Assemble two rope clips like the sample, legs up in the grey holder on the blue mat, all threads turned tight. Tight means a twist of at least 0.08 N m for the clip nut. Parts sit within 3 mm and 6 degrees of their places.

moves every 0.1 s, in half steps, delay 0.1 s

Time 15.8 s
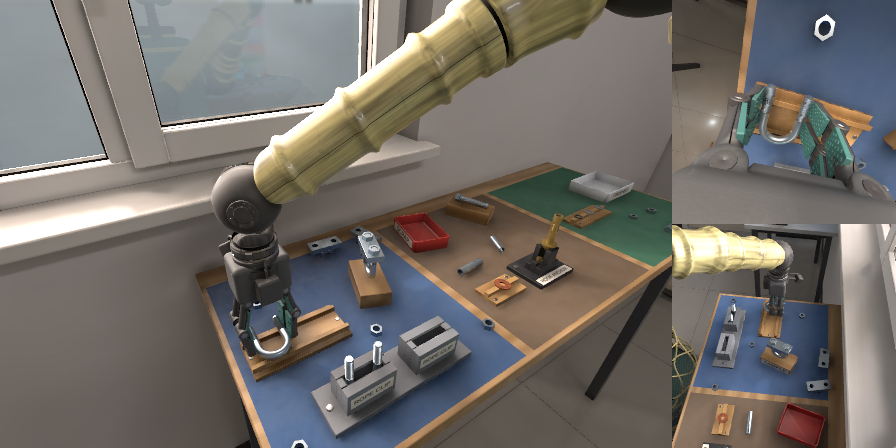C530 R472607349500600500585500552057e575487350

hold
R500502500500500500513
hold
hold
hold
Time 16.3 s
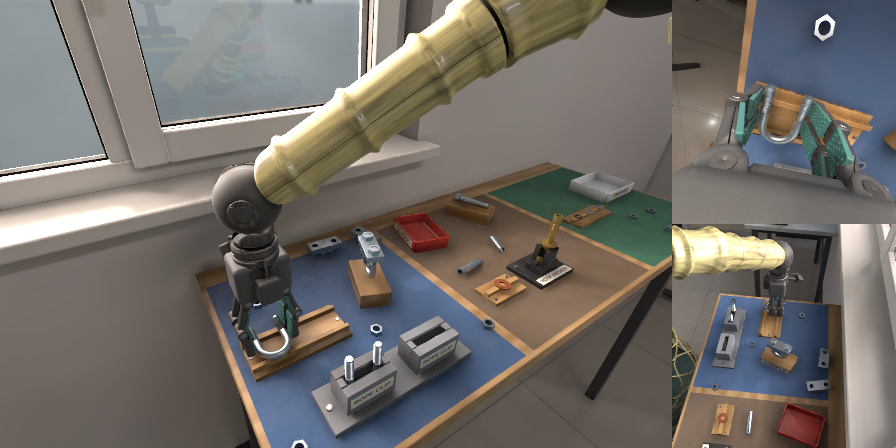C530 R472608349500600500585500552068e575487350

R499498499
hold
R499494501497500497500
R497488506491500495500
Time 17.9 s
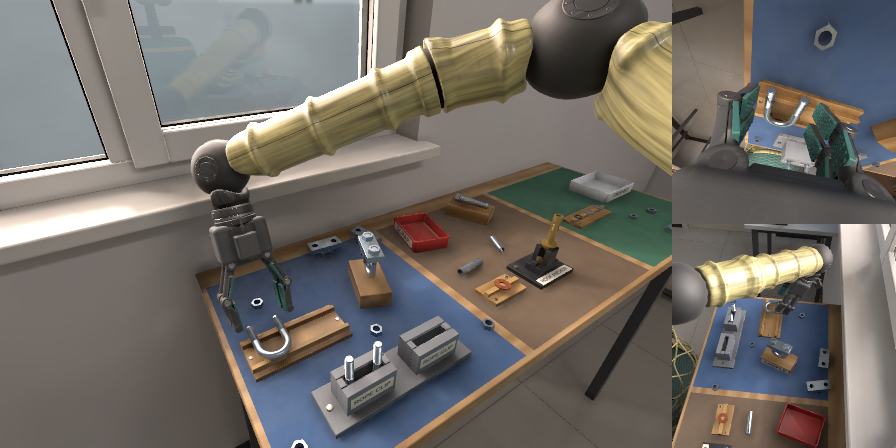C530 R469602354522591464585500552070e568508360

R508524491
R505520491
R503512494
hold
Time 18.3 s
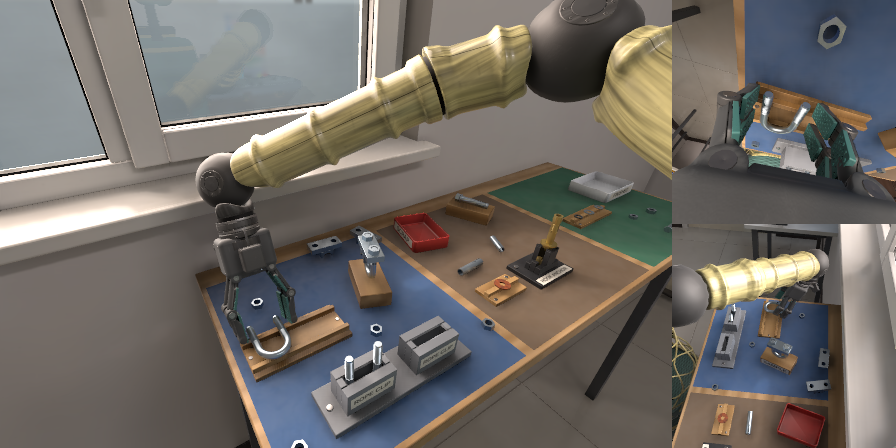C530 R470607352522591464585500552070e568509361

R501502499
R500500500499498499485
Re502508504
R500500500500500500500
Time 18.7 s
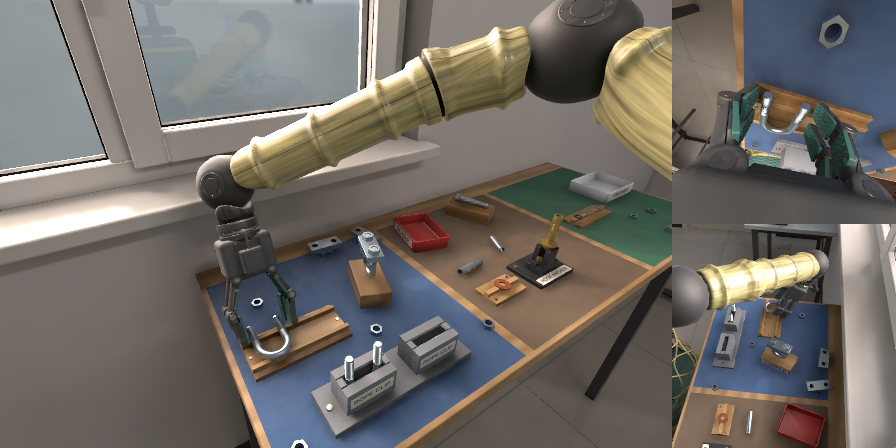C530 R470607352523590464585500553067e568509361

hold
hold
hold
R493494507509500505500
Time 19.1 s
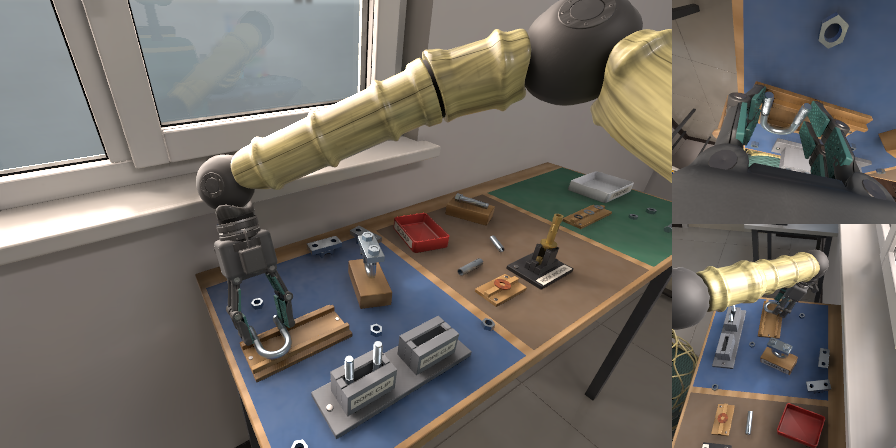C530 R470607352522591464585500552057e569510361

R489488515520500513500
R492480512535500521500
R496476507545500528500e534410463
R504480496547500529500e533404455
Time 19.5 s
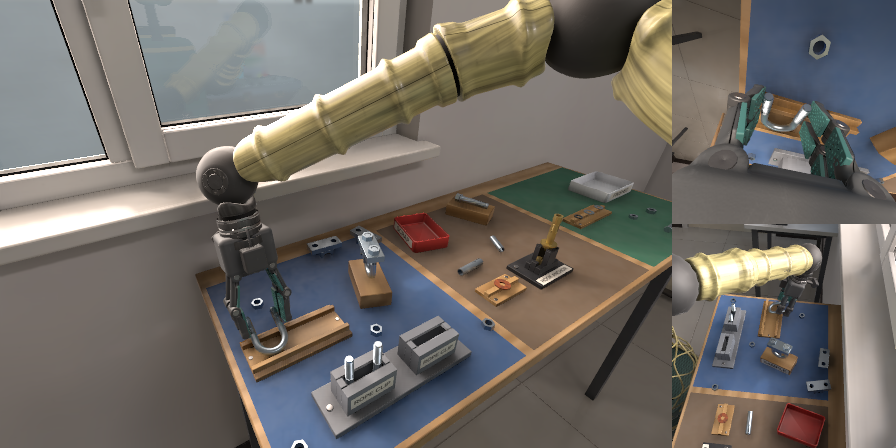C530 R469605355512598482585500552057e571502358

R511488485542500528500e524404444
R513492480536500522500e511410434
R516492477532500518500e502420432
R516490477525500514500
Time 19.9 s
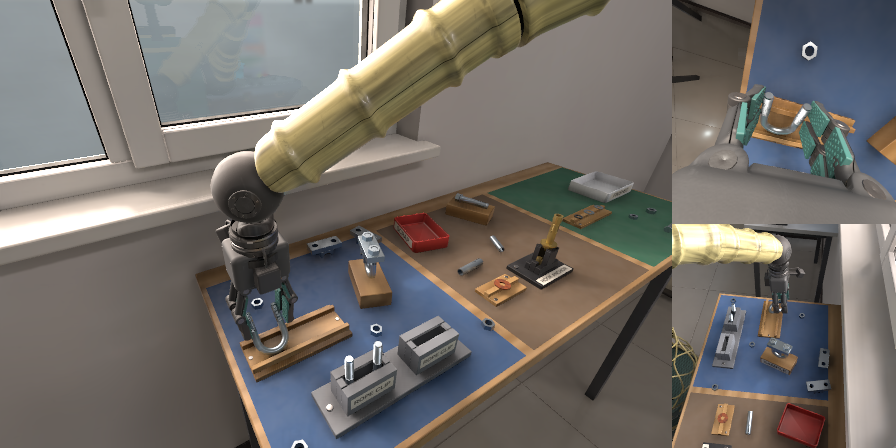C530 R470602352493599511585500552057e576482347

R516488477515500511500
R516486477507500504500
R516484474503500500500
R514484475
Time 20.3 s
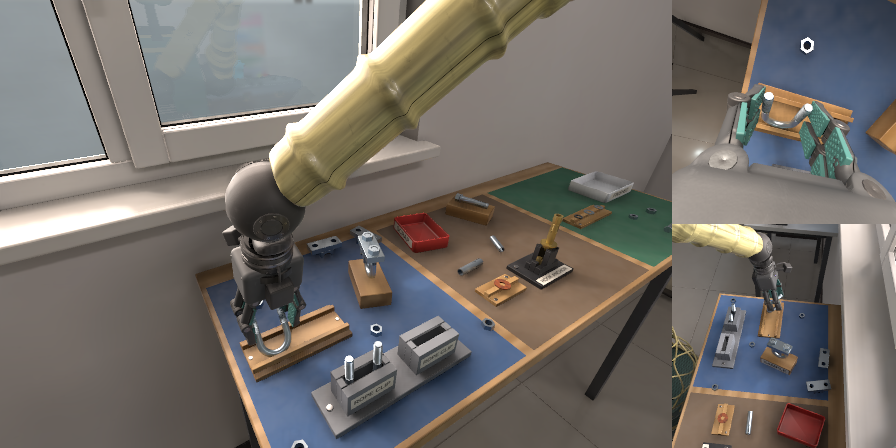C530 R474599347486597522585500552057e576470335

R514484475500500500500
R515486478
R513486480e514490494
R512482484
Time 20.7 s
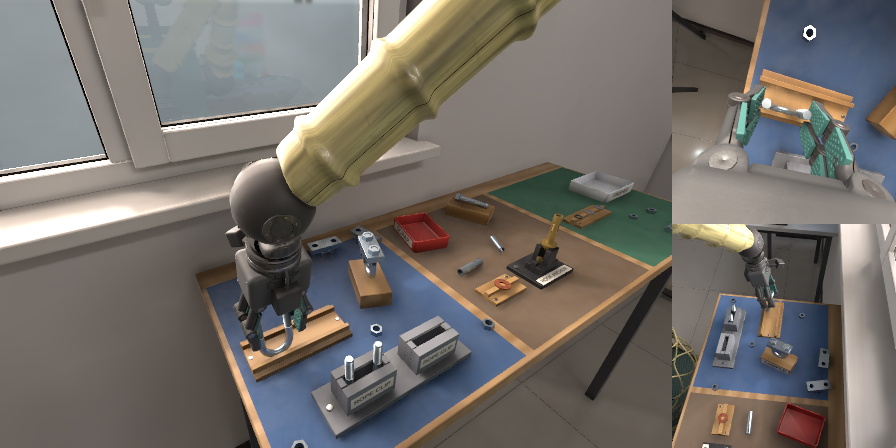C530 R477596342486596523585500552057e578465331

R515474489499500499500
R532462494
R554454497e566474498
R579456502e586472500
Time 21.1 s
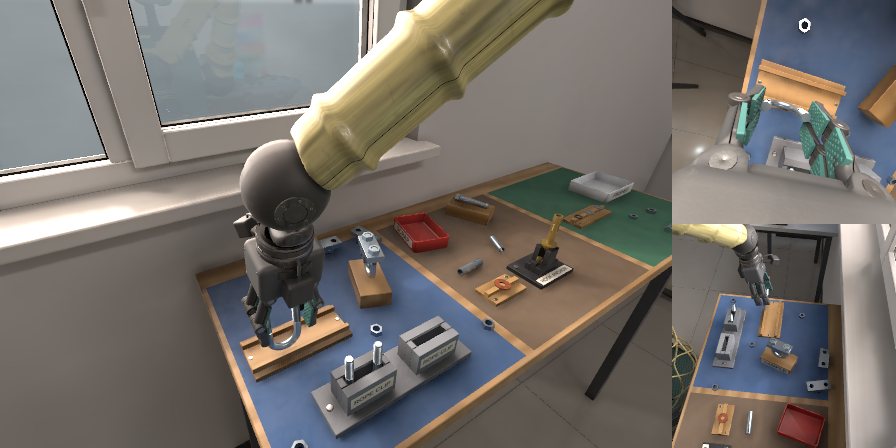C530 R482590340487597522585500552057e584462330

R599466504499500499500e600472499
R608476503e605476498
R609482502e606482496
R611486503e607486495
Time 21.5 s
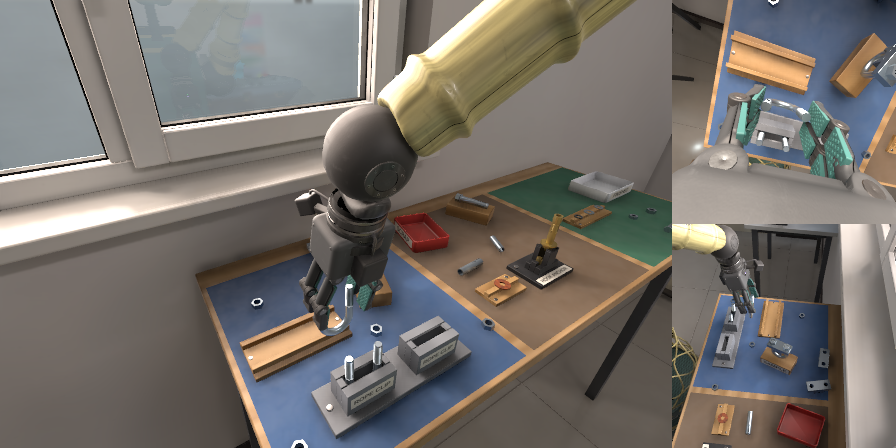C530 R503583340486597522585500552057e605456329

R611490503499500499500e609490493
R608498503e603496494
R602504504e596502493
R579508502e570504494
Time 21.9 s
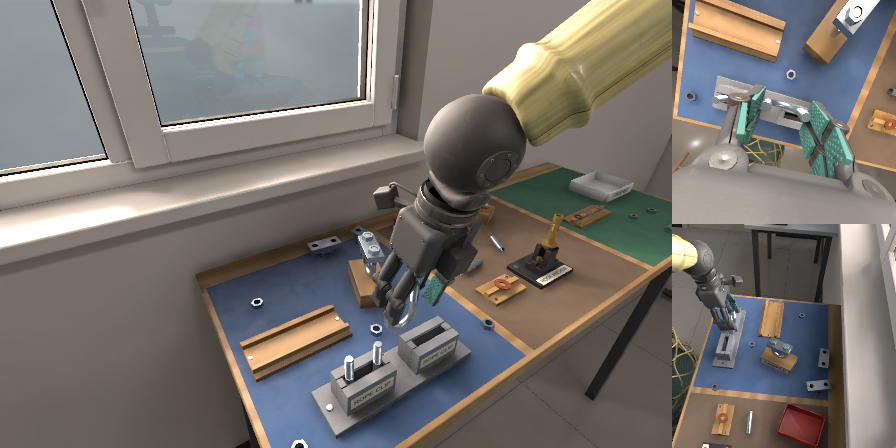C530 R526582341486597521585501553057e628454328

R551510500
R524506500
hold
R500500500499502499500
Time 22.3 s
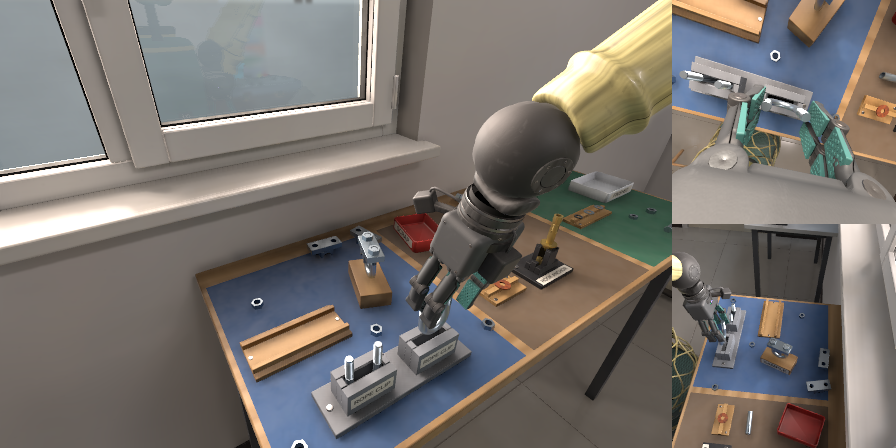C530 R536583341487597521585500553057e639454327

hold
hold
R500502500497500497500
R497506500493500493500
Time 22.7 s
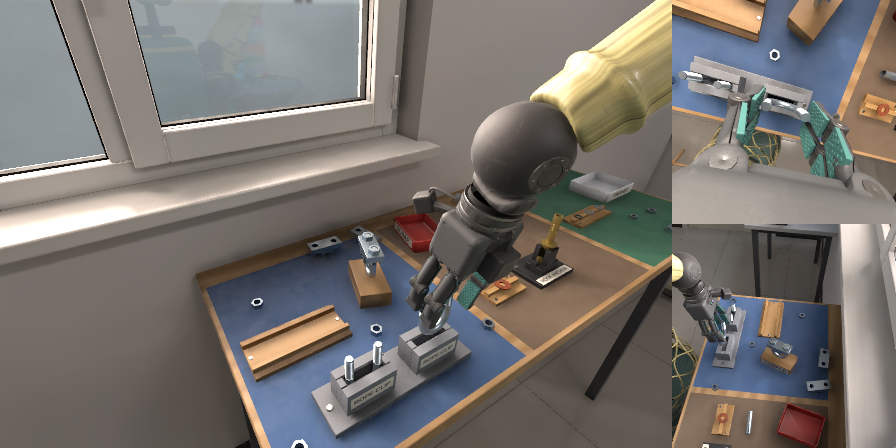C530 R536583341487597520586500552057e639455327

R496518502490500493500
R496526502490500493500
R499534499
R499538499e478512518
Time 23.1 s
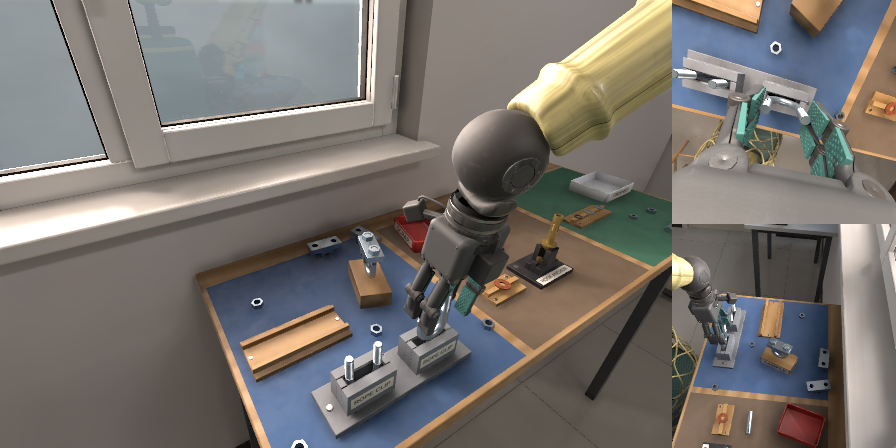C530 R536588342492599514586500552057e637458332

R499536499e481510515
R500530500e482506511
R501518499e487502505
R501510499e493500502
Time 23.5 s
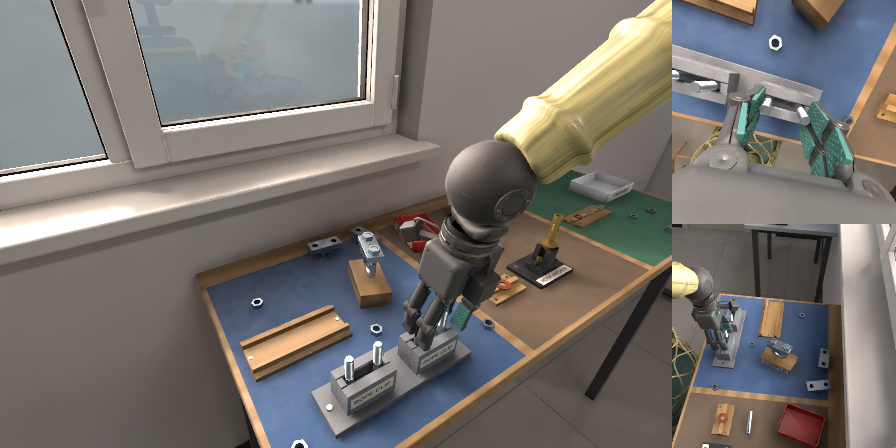C530 R535595342492599513586500552057e632460335

Re497500500
hold
hold
R499500499500500500511
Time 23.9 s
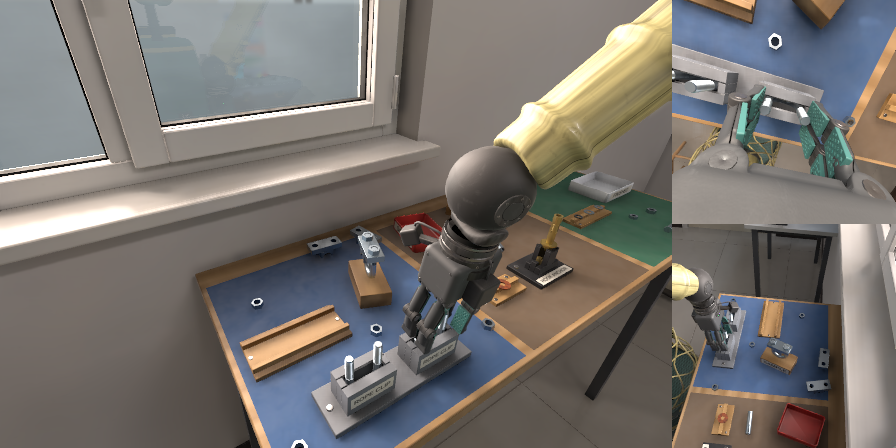C530 R536596342492599514585500552057e631460336

hold
hold
hold
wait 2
R500494500
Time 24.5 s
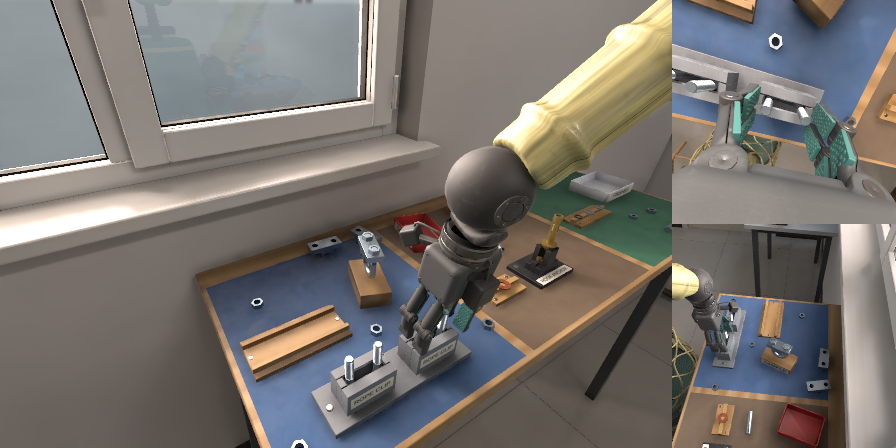C530 R535596342492599514585500552068e631460336

R500488500
R499474504
R495456514499498499500
R490442534499496499478
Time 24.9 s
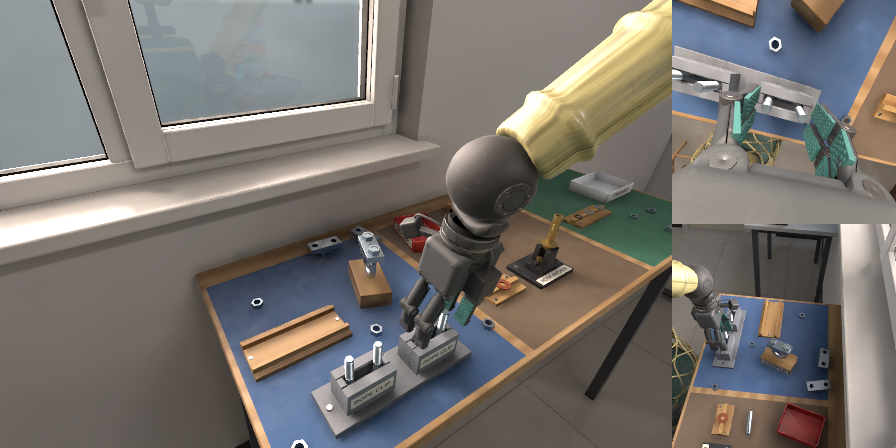C530 R535592342492599513585500552068e633459335

R486438560497494497500e541520518
R481446583496494496500e531532534
R478458602496492496500e513536539
R474472612496492496500e496538543
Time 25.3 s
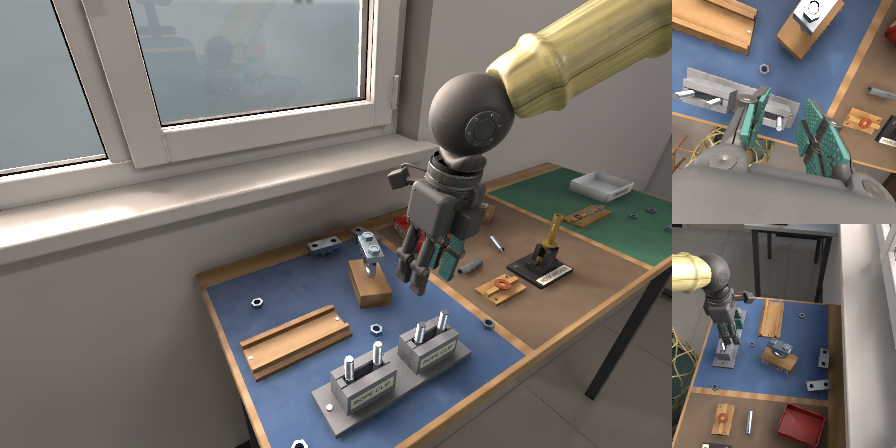C530 R532580357494599510583499556046e640463338

R473482613496492496500e485540546
R472492617497490497500e477542546
R473500619497490497500e471546547
R474510617497492497500e464548548
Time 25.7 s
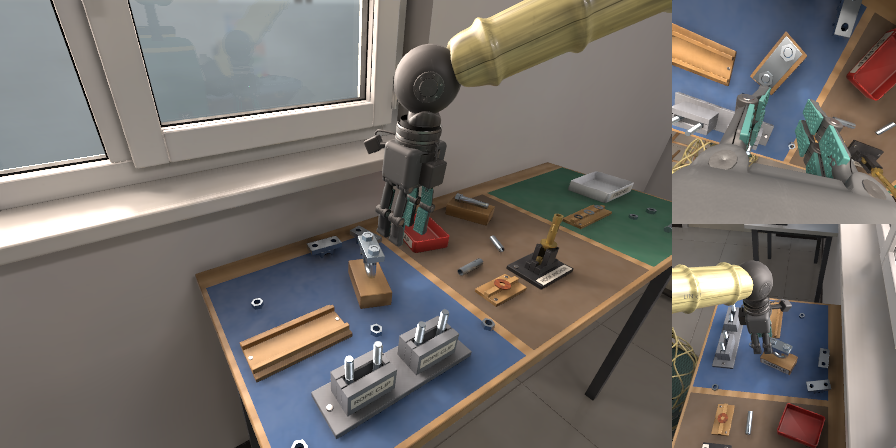C530 R527576382496600506579499561046e638472348

R474520615497492497500e457550547
R474534609497492497500e451554548
R477548603497492497500e448562548
R480564590497492497500e451562545
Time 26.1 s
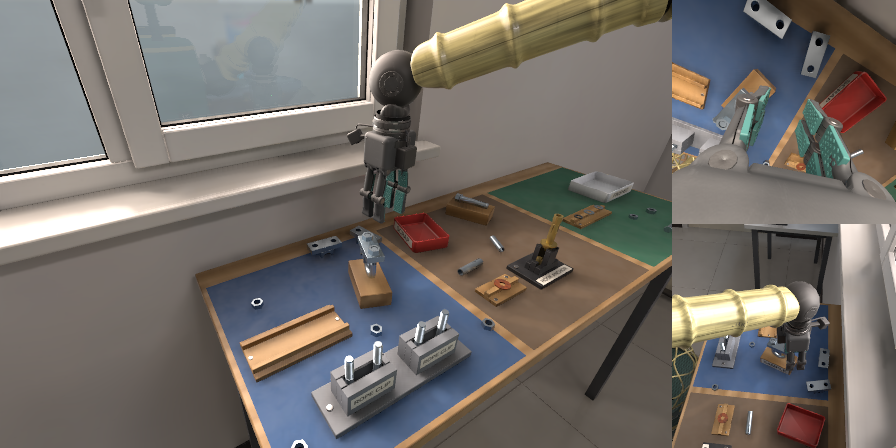C530 R522581406498600502575500566046e630484358

R483576569500492497500e457560539
R488570546501494499500
R493552523
R498530509
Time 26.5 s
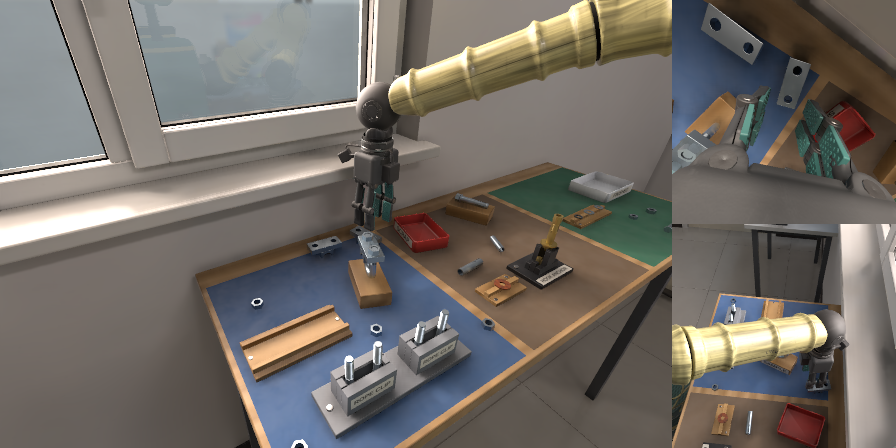C530 R519595419500600500572500570046e621496367

R499512501
R499502499500500500500
hold
hold
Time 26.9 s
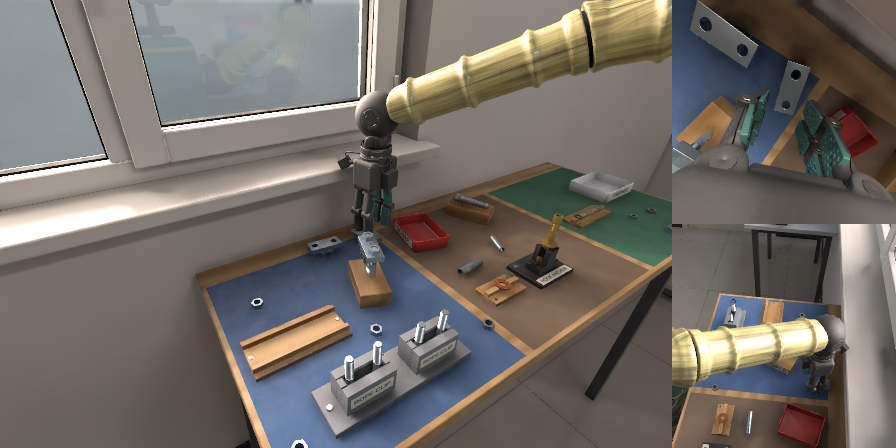C530 R519598420500600500572500570046e619498368

R499504501
R499512504
R499524507
R499532507
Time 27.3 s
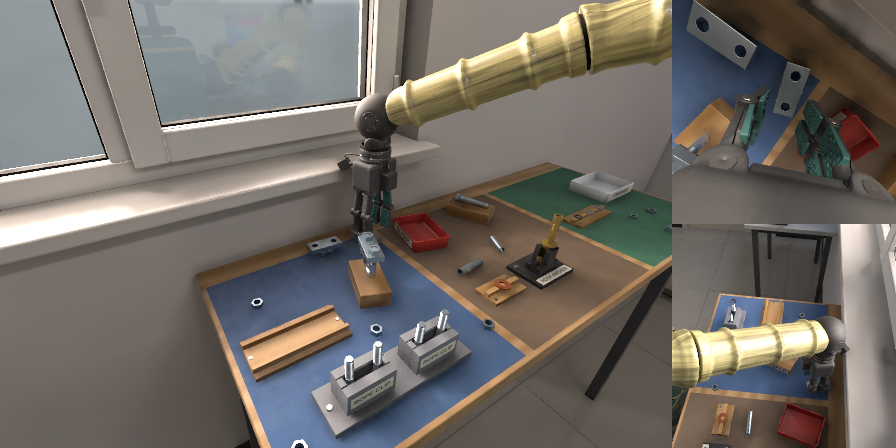C530 R519600420500600500572500570046e619499368

R499536504e495520512
R499532501e496520510
R499522501
R500512500
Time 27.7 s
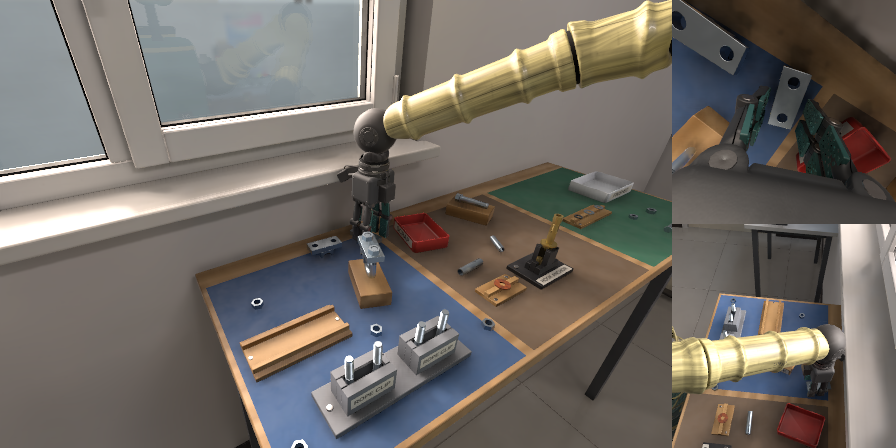C530 R519607421500600500572500570046e617502370

hold
R501502499
R500502500500500500478
hold
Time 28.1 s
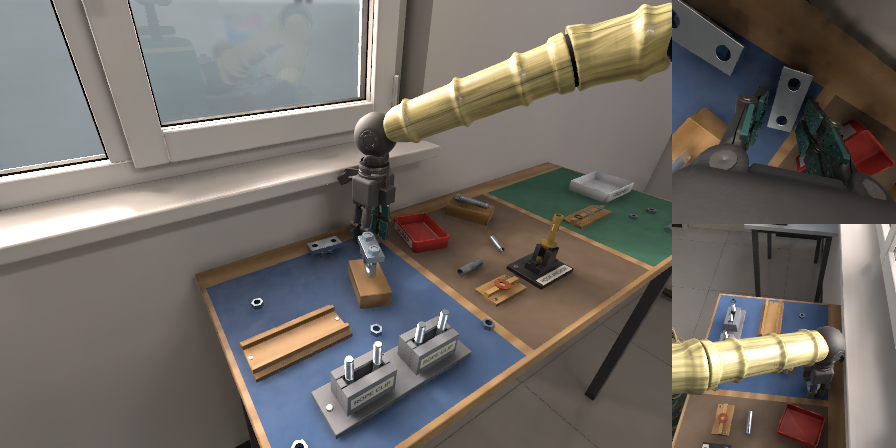C530 R519608421500600500572500570046e617503370

hold
hold
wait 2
R500490497
R500478497500496500500
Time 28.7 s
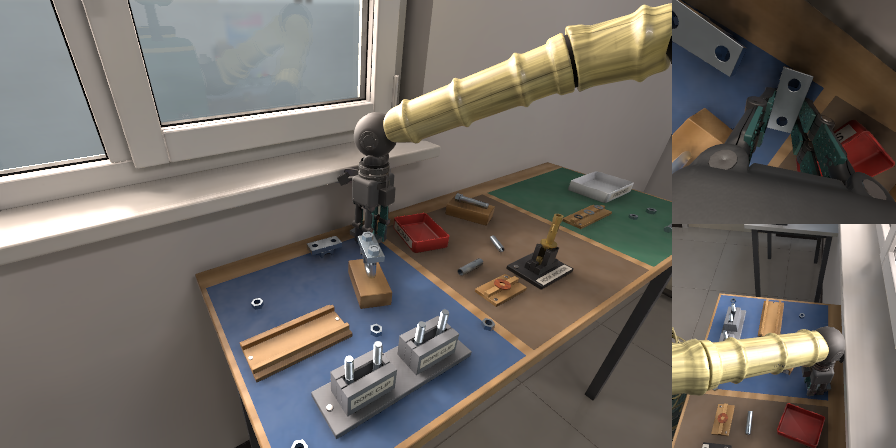C530 R519608421500600500572500570032e617503371

R500456492500490500500
R502438483500482500500e522474488
R504418469501472501500e532466483
R509410454500464500500e539462478
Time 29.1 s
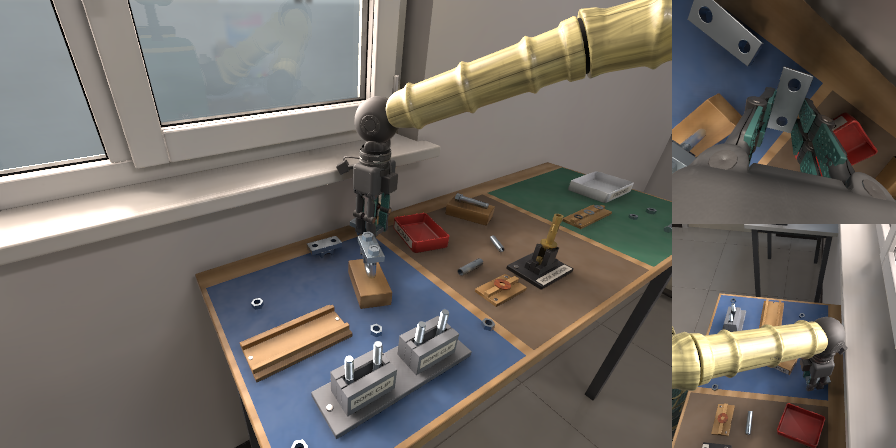C530 R519598419500600500564500577032e619500369

R511414437500458500500e544460475
R515424424500456500500e548462476
R517436413500454500500e548466476
R519448404499454499500e548472476
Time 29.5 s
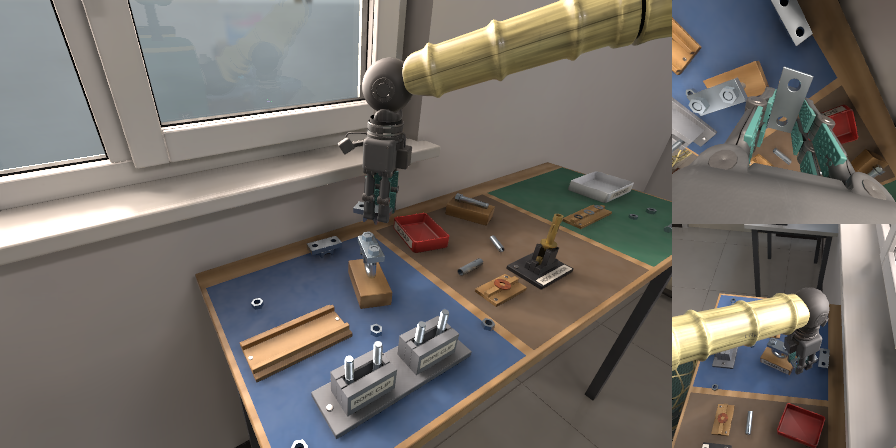C530 R522581405500600501538499593032e629491364

R521460397499454499500e546478479
R520468394497454500500e544482481
R522476393497454500500e542486484
R522486390499454499500e538490485
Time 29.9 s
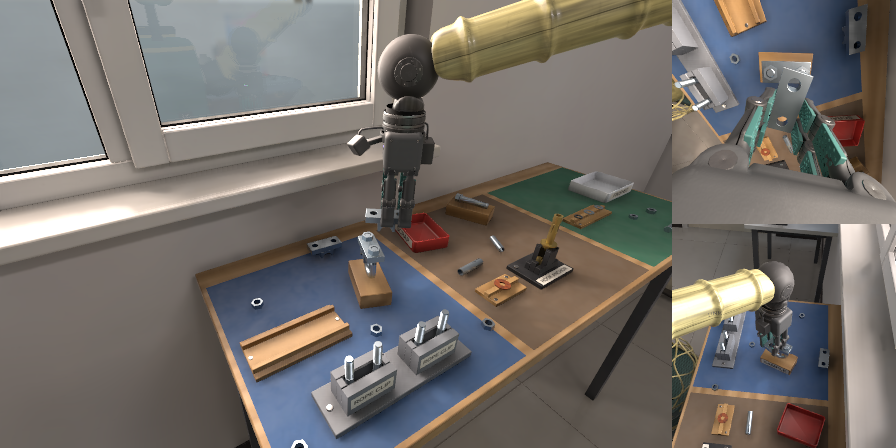C530 R526573383500600501504499600032e639486359

R520496391499454499500e532494489
R520506391497454500500e528498493
R521518397497456500500e521502498
R521530403499458501500e513506501
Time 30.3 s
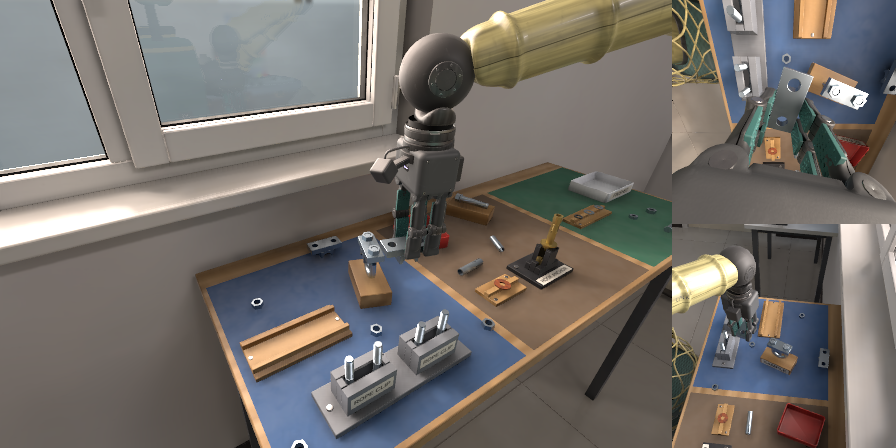C530 R531573360500600501471499596032e646484356

R516540417499466501500e505512507
R513542439499474499500e496512510
R508534461499484499500
R503524479
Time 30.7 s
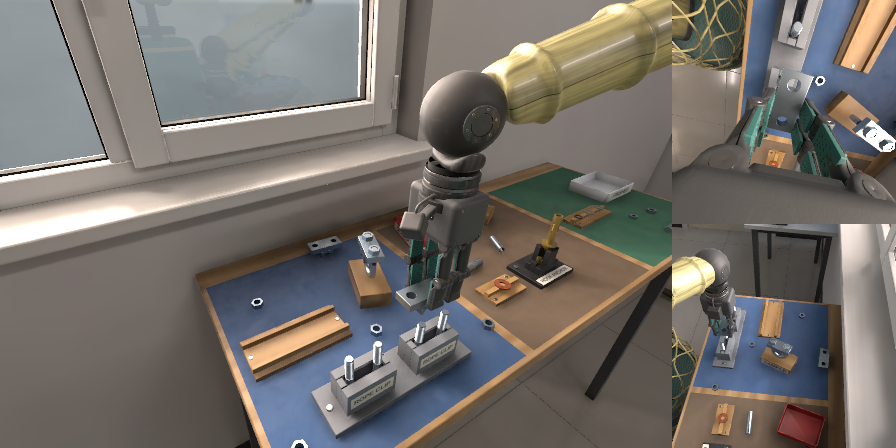C530 R534582344500600501449500586032e647485357

R501512490499498501500
hold
hold
hold
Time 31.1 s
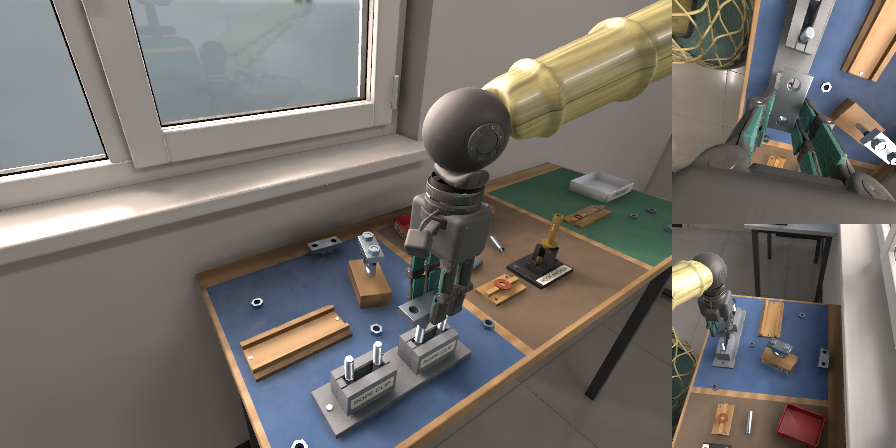C530 R534584343500600500448500585032e647486358

hold
R500498500
R501500501
R506500503
R507502504
R510502504
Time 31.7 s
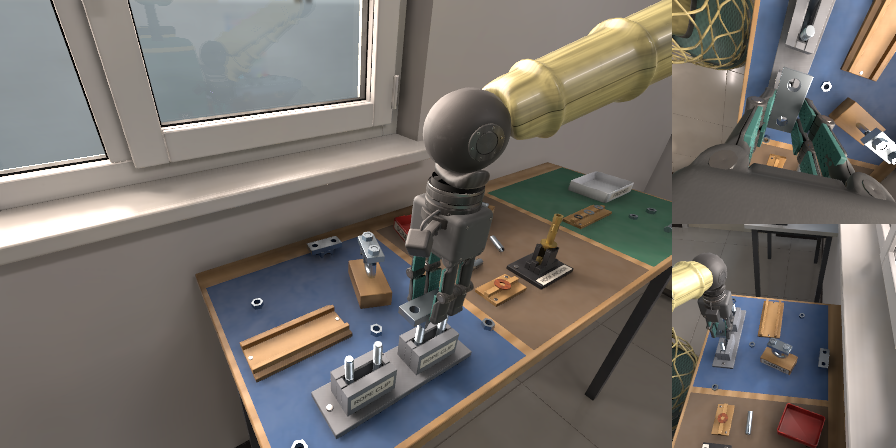C530 R535584343500600500448500585032e647486358

R510502504
R509502505
R509502505
R507502504
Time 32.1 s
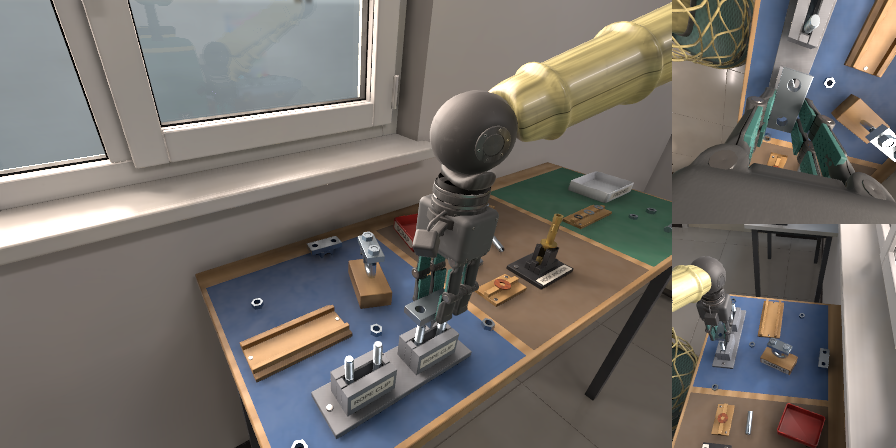C530 R537585344500600500448500585032e649487358

R506502503
R503506503
R501508501
R500510500
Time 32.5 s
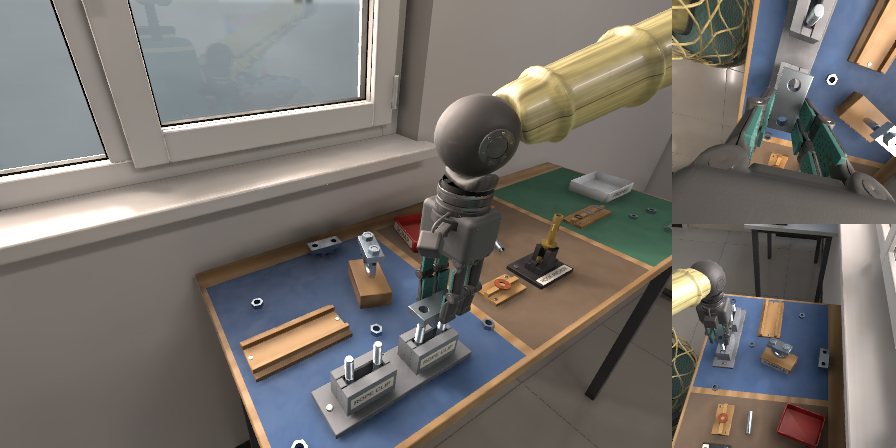C530 R538586345500600500448500585032e651488358

R500510497e496508507
R500510497e496510507
R500510500
R500508500
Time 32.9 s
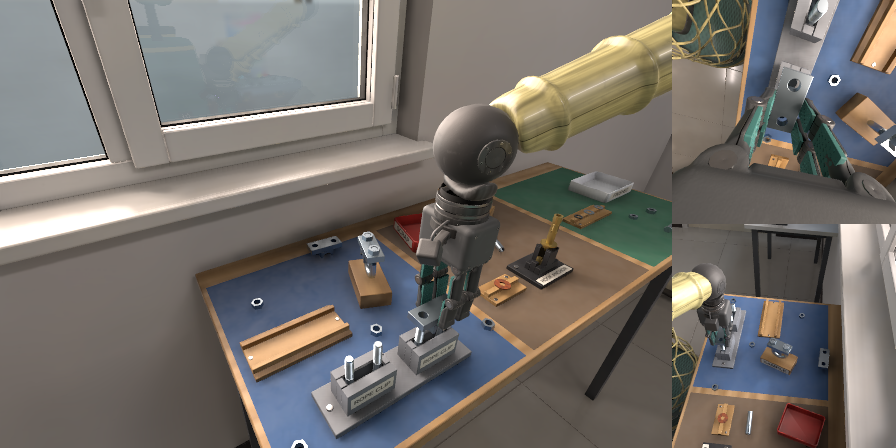C530 R538589345500600500448500585032e650489359

R499508499
R499510499
R500510500
R500510500
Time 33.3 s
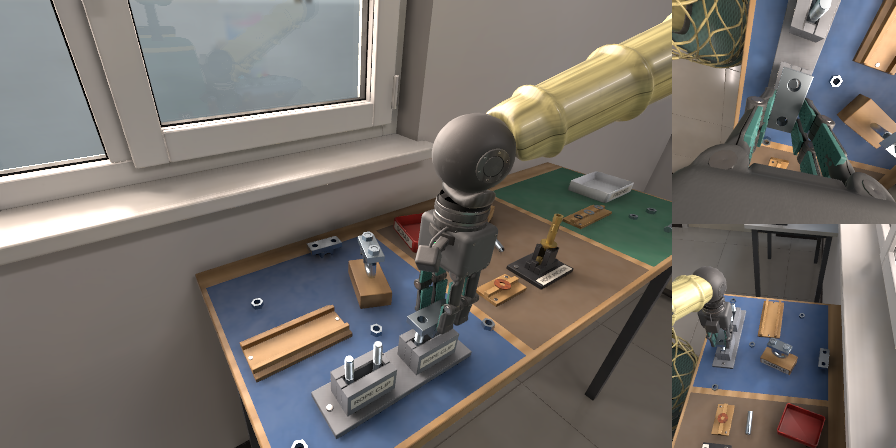C530 R538591345500600500448500585032e649490360

R500510500
R497508500
R497508500
hold
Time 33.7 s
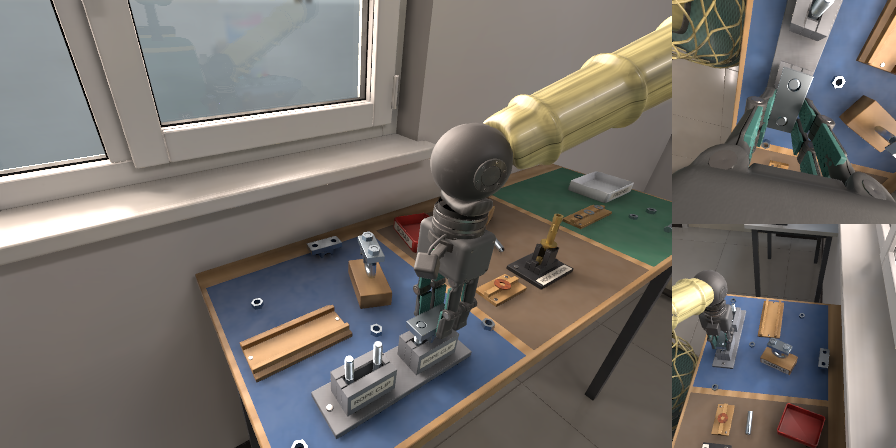C530 R538594345500600500448500585032e648491360

R500502500
R500500500
hold
hold
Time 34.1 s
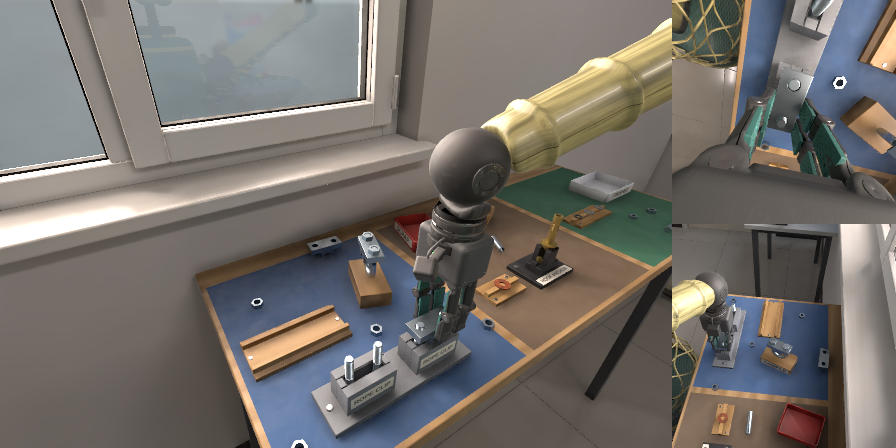C530 R538595345500600500448500585032e648491361

R500500500500500500514
hold
hold
R499498499
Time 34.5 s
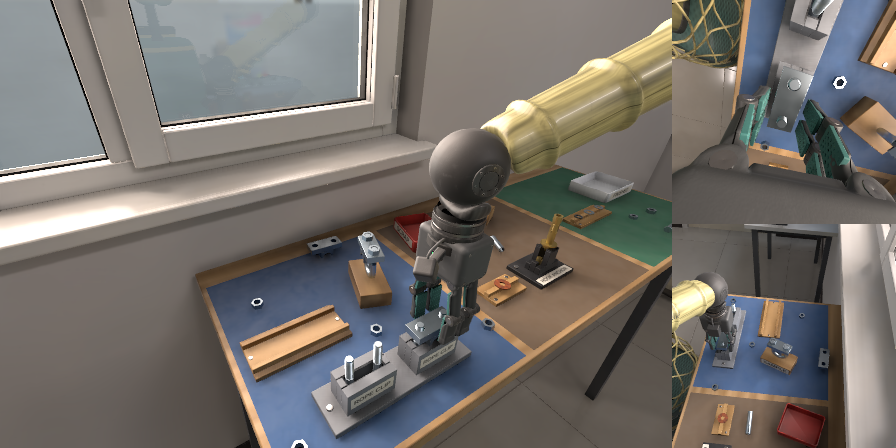C530 R538595345500600500448500585046e648491361

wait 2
R500498500
R500492500
R499480501
R493458507e510492492
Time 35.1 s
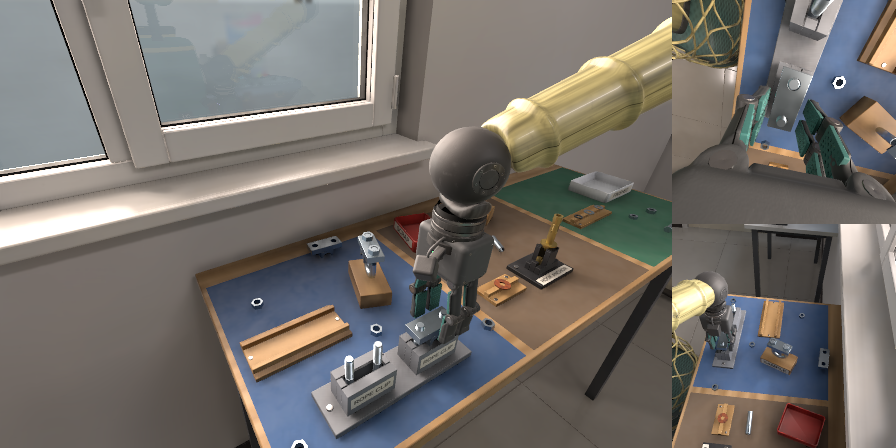C530 R538595345500600500448500585046e648491360

R487440518500500500524e508490491
R472432540e497488492
R458430559e480488495
R444440576e465494503
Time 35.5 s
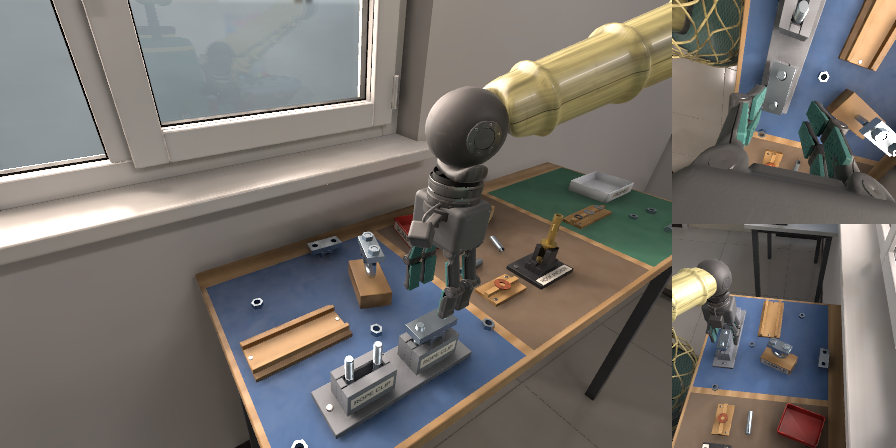C530 R535583350499600500448499585066e649488359

R439450588e452500511
R434464594e443506515
R432476595e436512517
R431490597e430518520
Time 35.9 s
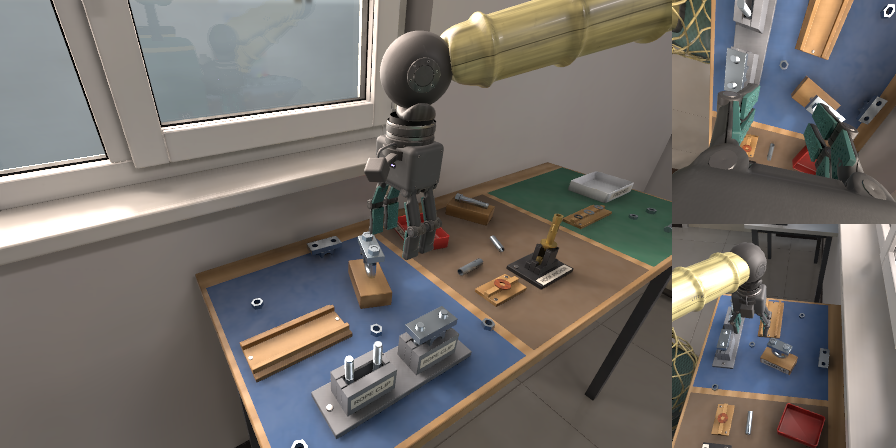C530 R523572368500600499448500585070e640488360

R433502598e426524522
R434518597e425530523
R435536592e423540525
R442560582e430548526
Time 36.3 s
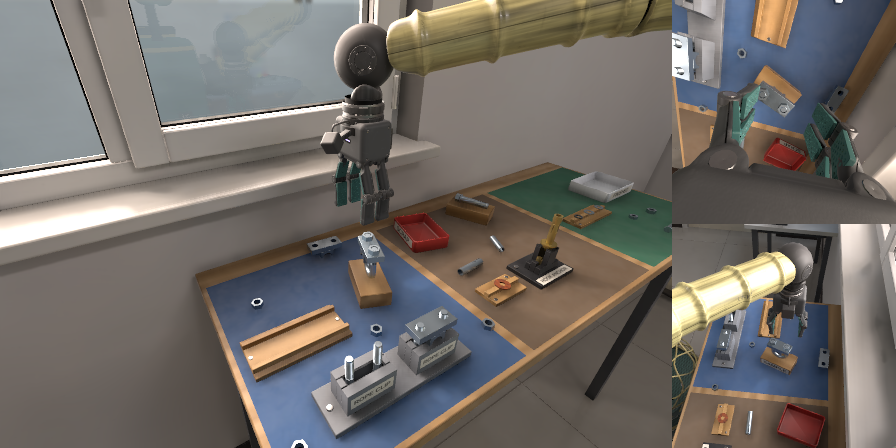C530 R508571389500600499448501585070e625493365

R452578570e439552526
R464592551e452552524
R475594534e464550522
R487578518e480540517
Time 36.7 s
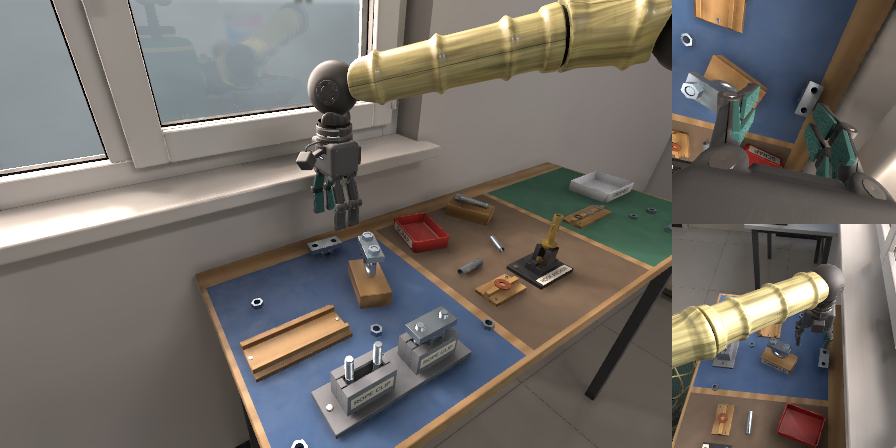C530 R498586404500600499448501585070e611504371

R495552509
R499526501
hold
hold
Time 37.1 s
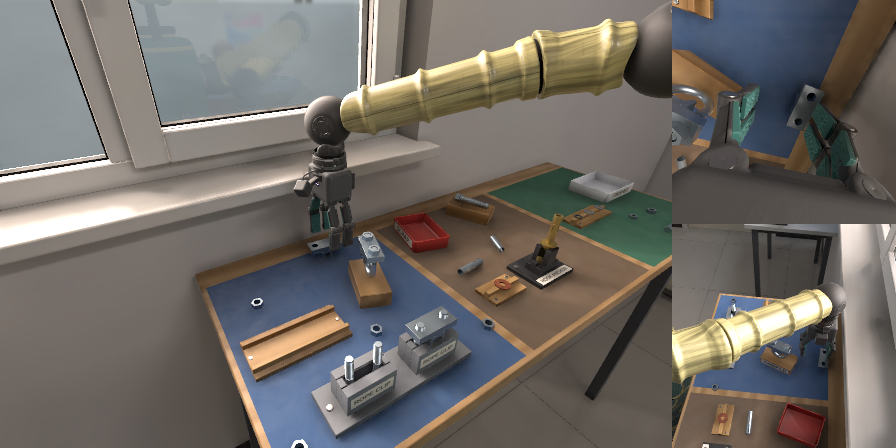C530 R496598407500600500448500585070e608510373

hold
R499504501500500500516
R497512506
R496524510
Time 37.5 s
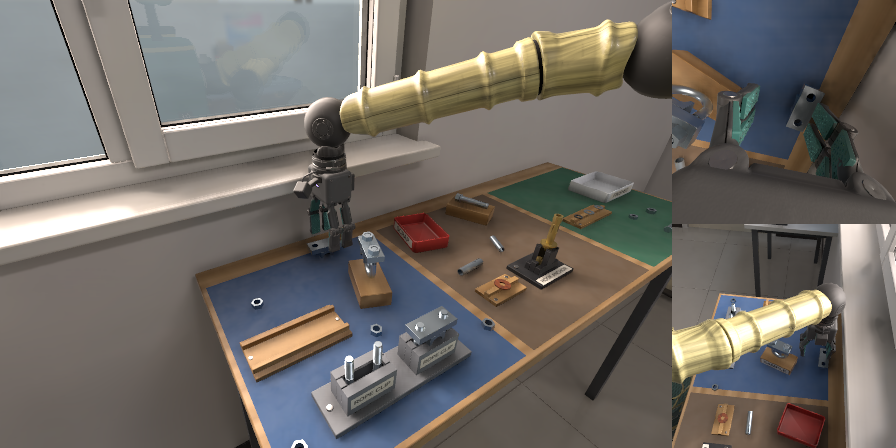C530 R496599407500600500448500585070e608510373

R494532513
R495536512
R496534507
R500524503e499514504
